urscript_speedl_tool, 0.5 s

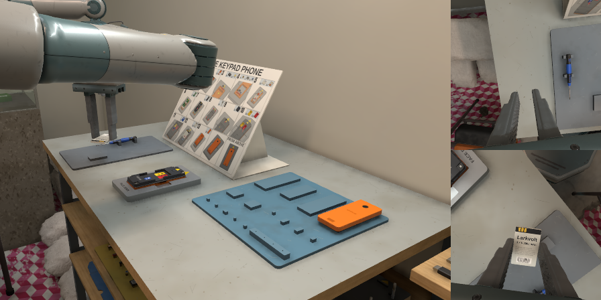R -329 315 1029, 0 100 1, -96 0 28, 42. L -399 245 1284, 1 100 -1, 58 -1 -81, 23. Base. Camera 402, 0 33 94, 100 0 0

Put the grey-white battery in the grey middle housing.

speedl(in_tool([0.060, -0.099, -0.001, 0.00, 0.00, -1.30]), a=5) # right
rq_move(176) # right
speedl(in_tool([0.000, 0.000, 0.000, 0.00, 0.00, 0.00]), a=5) # left
rq_move(210) # left
set_base([0.000, 0.000, 0.000])
